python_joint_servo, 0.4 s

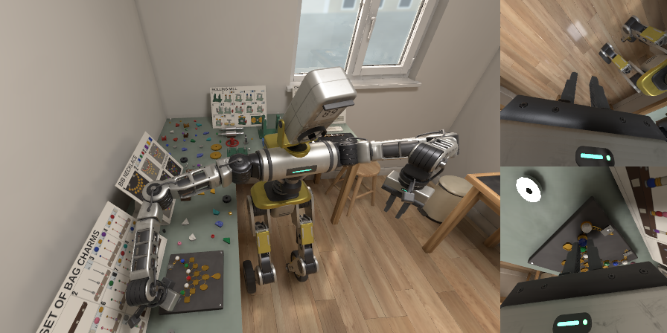R joints 74 82 -90 79 -78 91 33, 330 -504 45, -28 21 -94, -61 -79 0, 14. L joints 124 55 -91 115 120 -105 3, 341 214 317, 0 -1 -100, -87 -49 1, 24. Torso joints 380. Base. Camera 707 -316 877, -76 16 -63, 21 98 -1
right.servo_j([1.300, 1.425, -1.570, 1.374, -1.358, 1.596, 0.576])
right.gripper.move(0.014)
left.servo_j([2.164, 0.960, -1.584, 2.007, 2.098, -1.839, 0.059])
left.gripper.move(0.024)
torso.move(0.380)
base.move(0.000, 0.000, 0.000)

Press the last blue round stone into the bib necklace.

right.servo_j([1.271, 1.408, -1.582, 1.350, -1.354, 1.559, 0.560])
right.gripper.move(0.000)
left.servo_j([2.163, 0.956, -1.585, 2.004, 2.098, -1.839, 0.060])
